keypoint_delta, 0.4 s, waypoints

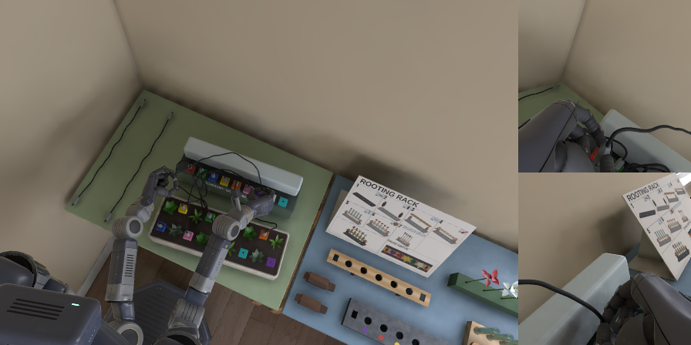R 119 1320 443, 4 63 78, 100 -5 -1, 0, tips 19 39 106, 19 52 108, 6 44 69, -9 40 61, -21 40 55. L -168 1235 440, 79 48 38, 44 0 -90, 2, tips 19 -34 106, 19 -57 107, 7 -45 62, -10 -43 56, -22 -42 51. Base. Camera 1477, 8 93 36, 100 -8 0

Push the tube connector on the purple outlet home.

R501504499493501501502501501t504527477i507475477m500500496r500500497l500500497 L500500500498500504502500496t501493497i501508495m500500499r500500499l500500500
